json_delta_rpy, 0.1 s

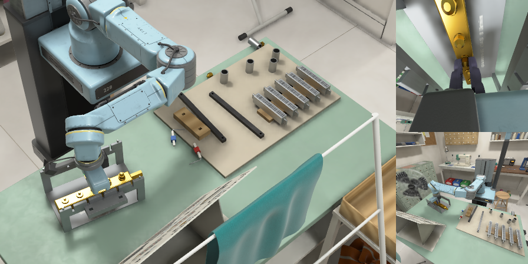R 524 -329 49, 0 0 -100, 97 -24 0, 12. Camera 1407 -803 1369, -48 45 -75, 66 75 3

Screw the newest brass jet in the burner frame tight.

{"arm": {"grip": 0.37}}
